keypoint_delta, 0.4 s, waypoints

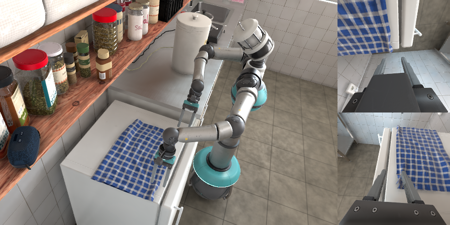R 196 968 957, -25 70 -67, -94 0 35, 44. L 71 965 610, -12 94 -33, 94 0 -33, 44. Camera 1926, 8 67 74, 99 -12 0

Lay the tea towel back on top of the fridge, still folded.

R504503498502501501502501500 L514506492480505508482494510
